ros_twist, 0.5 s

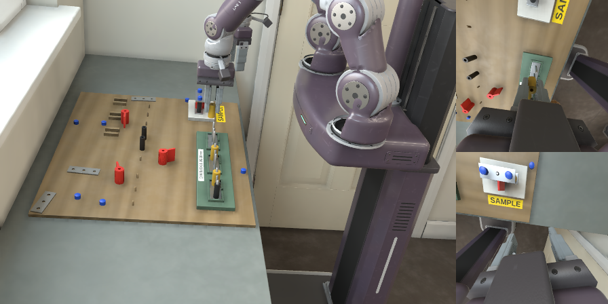R 288 -368 145, 0 1 -100, 34 -94 -1, 68. L 363 -91 123, 0 -1 -100, -100 -1 0, 17. Base. Camera 448 1184 759, -9 -85 -52, -99 5 11

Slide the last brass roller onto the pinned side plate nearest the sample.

right_twist: {linear: {x: 0.000, y: 0.000, z: 0.000}, angular: {x: 0.00, y: 0.00, z: 0.00}}
right_gripper: {position: 0.068}
left_twist: {linear: {x: -0.017, y: -0.018, z: -0.015}, angular: {x: 0.01, y: 0.01, z: 0.01}}
left_gripper: {position: 0.000}
cmd_vel: {linear: {x: 0.000, y: 0.000}, angular: {z: 0.000}}
